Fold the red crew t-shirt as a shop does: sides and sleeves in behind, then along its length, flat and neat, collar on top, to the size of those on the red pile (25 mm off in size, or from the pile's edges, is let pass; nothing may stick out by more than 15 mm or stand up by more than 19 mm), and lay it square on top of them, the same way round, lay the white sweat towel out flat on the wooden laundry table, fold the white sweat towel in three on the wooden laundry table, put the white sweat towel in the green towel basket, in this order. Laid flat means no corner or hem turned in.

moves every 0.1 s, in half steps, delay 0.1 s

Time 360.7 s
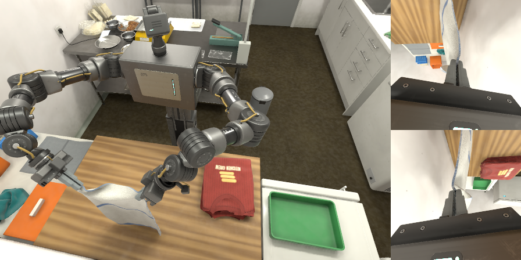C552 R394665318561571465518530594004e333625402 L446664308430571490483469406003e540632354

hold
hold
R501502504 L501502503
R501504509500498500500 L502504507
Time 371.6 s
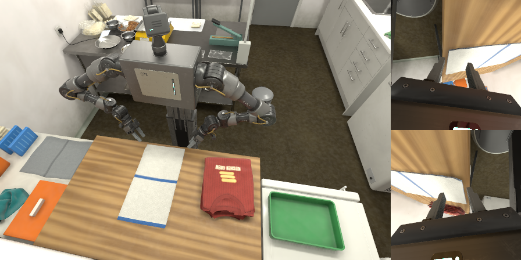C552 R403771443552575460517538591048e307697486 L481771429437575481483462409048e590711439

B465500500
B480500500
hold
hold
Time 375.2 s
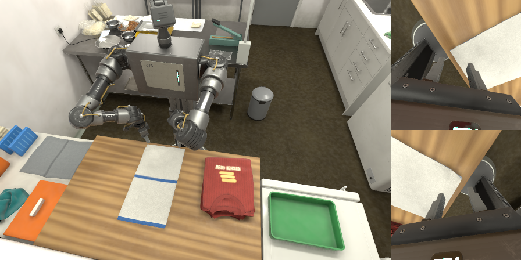C552 R412767437509599494449510585051e360675406 L470767427489599498422490438051e488669373

R503498491503492510500 L490498492500508489500e492500504
L497498497500504494500e497502501
R503500499501498503500
hold
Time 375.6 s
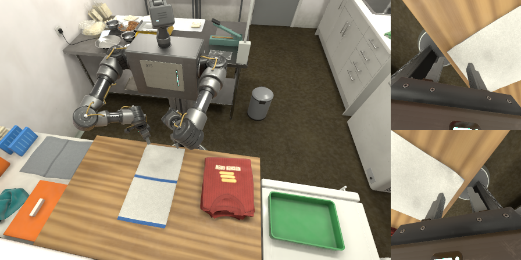C552 R412766435502600497443504582051e366673403 L468766425497600498418496443051e486668374

R500500500
hold
R500504500 L498504499
R499516502 L497516501e517532500
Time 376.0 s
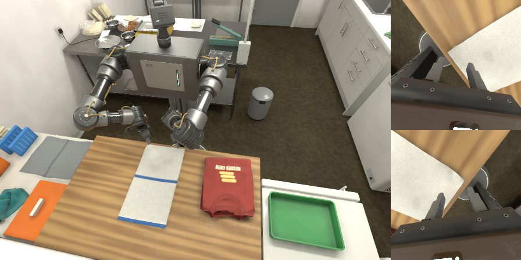C552 R412766435502600497443504582051e366673403 L468766425497600498418497443051e486668374

R499530502 L497532501e529554502
R499546502 L497546501
R497554501500502500500 L497554501
R497554501 L497554501
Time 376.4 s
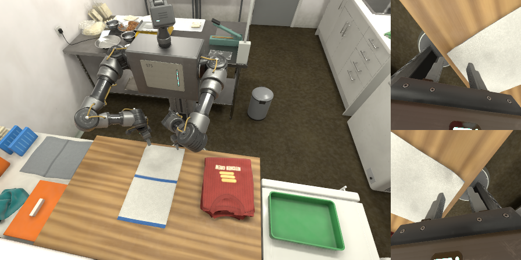C552 R412772435502600497443504582051e365678405 L468772425497600498418497443051e490676375

R497546501e475550529 L499548502e531556509
R500536500e475546529 L502536501e533550508
R500524500e481534523 L502524501e528536506
R502510501
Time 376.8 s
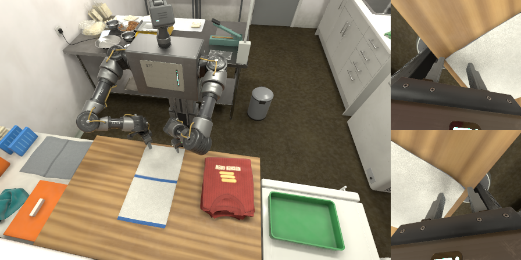C552 R412781435502600497444503583051e360688410 L468781425497600498418497443051e496687377

hold
hold
hold
R500502500 L500502500
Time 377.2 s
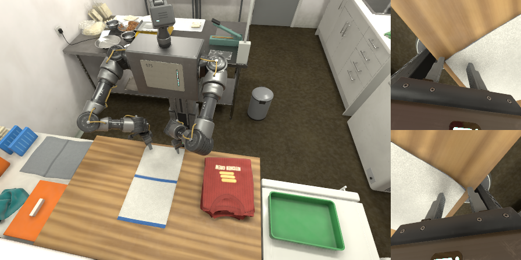C552 R412783435502600497444503583051e360690411 L468783425497600498418497443051e497689377

R500506500 L500506500
R500510500 L500510500
R500510500 L500512500
R500510500 L499510502
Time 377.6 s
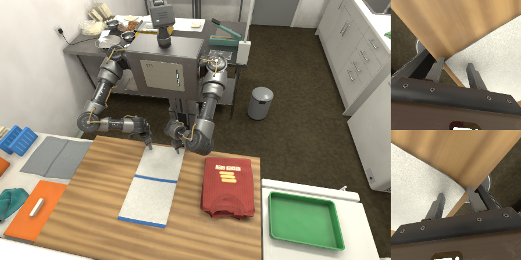C552 R412784435502600497444504582051e359691412 L467784425497600498418496443051e497689377

R500508500 L499508502
R500506500 L500506500
R500504500
R500504500
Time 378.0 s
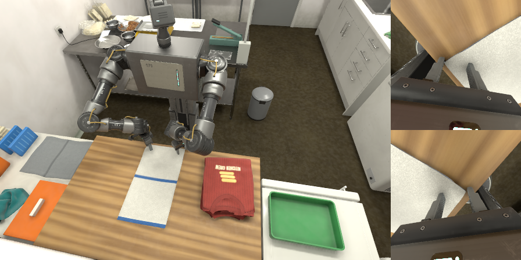C552 R412785435502600497444504583051e359692413 L467785425497600498418497443051e498691378

hold
R501504498502500501494 L500504500500502500494
R503502497 L497504497
R504502495500500500490 L495504496499500502490
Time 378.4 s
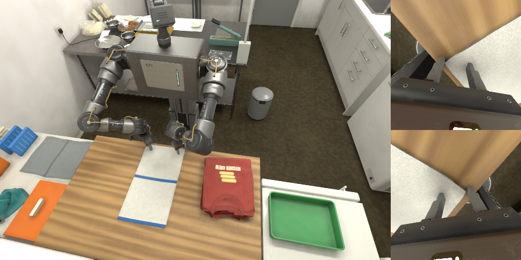C552 R412785435502600497444504582051e359692413 L467785425497600498417497444045e498691378

R504504495 L494502494
R502504494500500500491 L495502496500500500493
R505504493 L492504493
R502504494502500501494 L493502495500500500494
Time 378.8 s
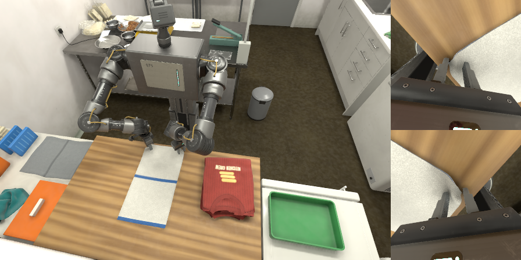C552 R413785434502600496443504582032e359692412 L466785425497600498417496444032e498690378

R503502492 L493502495
R502504494502500501493 L493504495500500500493
R503504492 L494504494
R502504494502500501494 L494502494500500500494
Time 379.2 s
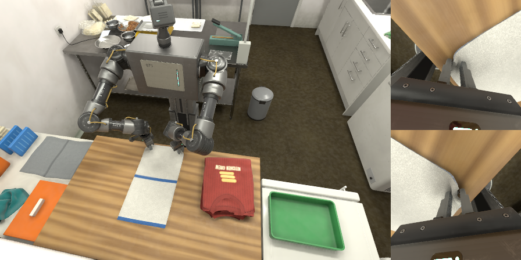C552 R414785433502600497443504582019e360691412 L465785424497600498417496444019e497690378

R505504493 L494502494
R503504492500500500495 L494504494500500500495
R505504491 L494504494
R503504492 L495504496500500500495
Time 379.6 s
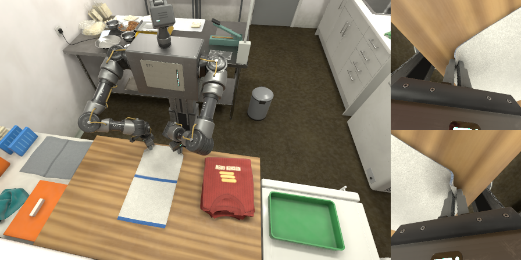C552 R414785432503600497443504582007e360691412 L464785423497600498417496444008e497690377

R503504492499500502495 L493504495
R503502492 L495502496
R502504494
L499504497
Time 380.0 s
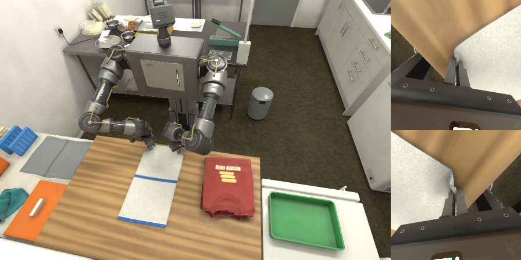C552 R415785431502600497443504582005e361691411 L463785422496600498417496444004e497689377

hold
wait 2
R499496497501502498500 L499498497502498501500
R499488496501504496500 L499490496502496501500
R498482493502506494500 L499484496503494503500
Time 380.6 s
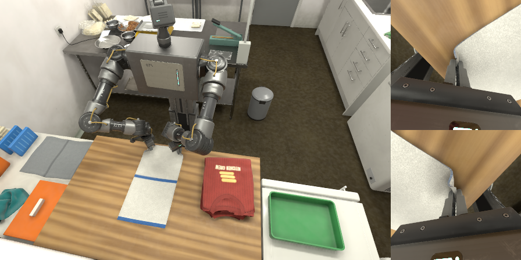C552 R415785431502600497444504582005e361691411 L463785422496600498418496444004e497689377

R500478494503508492500 L499480496504492506500
R499474496503510491500 L498474493505490508500
R499472491504512489500 L497470490507488509500
R497466486503514486500 L498466487509486512500
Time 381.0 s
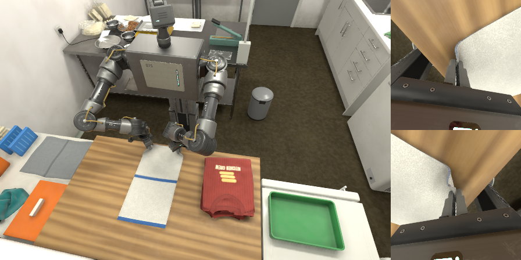C552 R415781430507600498448505585005e356688412 L462781421493600500421495439004e501687375

R496462482504516484500 L498464482510484514500
R495462479504518482500 L497462480512482515500
R496462477507520481500 L495462479512480515500
R496464477506522479500 L496464475513478517500
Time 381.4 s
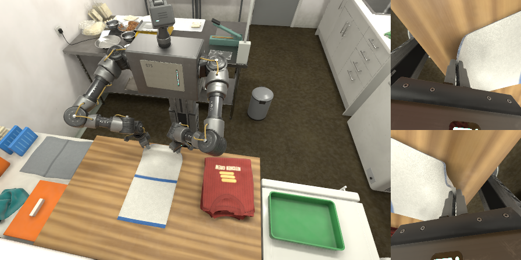C552 R414774426517599499458508590004e346683415 L462774418484599506428492431004e513682372

R494464475506522479500 L495464473513476517500
R492464469506524477500 L495464466514476520500
R494464464506524477500 L493464466514476520500
R493468461506524477500 L495468462514476520500e584488509
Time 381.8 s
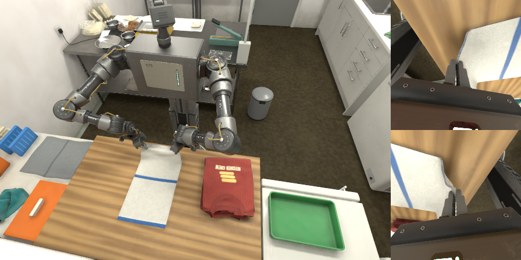C552 R413766421531595500473509596004e334678423 L461767412471595511440491420004e529679371

R493472461506524477500 L495472462514476520500e576490513
R491476461506524477500 L493476459514476520500
R492480459504524476500e464496540 L492480459514476520500
R490484458504524476500e470498536 L492484457514476520500
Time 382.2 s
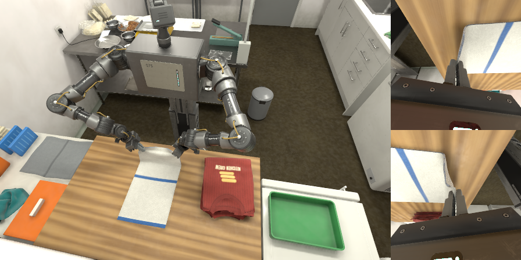C552 R412760413546589498490507599004e324676431 L460761404457589514455492411004e544677373

R490484456506524477500 L493484455514476520500
R491486454506524477500 L494486453514476520500
R492488452506524477500 L494488453515476518500
R489494454507522479500 L494494453514478516500
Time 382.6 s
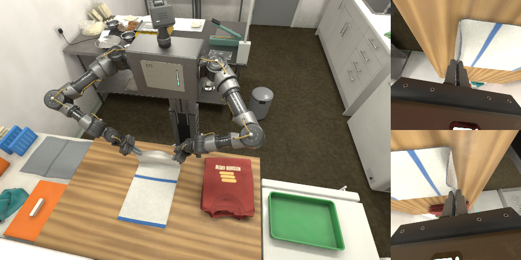C552 R410757404558581493507504600004e319676437 L458757396443581514471496404004e556678377

R489498454510516484500 L491498454515484512500
R491506454514510490500 L490506456518490504500
R493512455517504493500 L491512454520496499500
R491518454518502496500 L491518454518498496500
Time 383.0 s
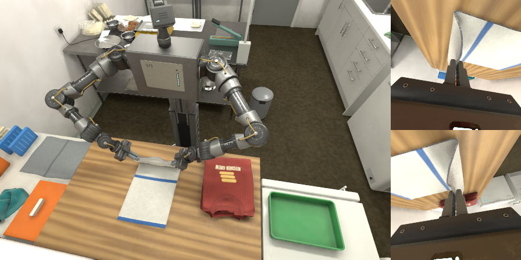C552 R408757395567574491518495598004e319678438 L457757386435574515482505402004e559680379

R491522454520500499500 L493522455518500496500e465498485
R492524459520500499500 L492524459518500496500e461500486
R493526461518500496500 L493526459518500496500e458506487
R494528464518500496500 L495528462518498496500e457510489
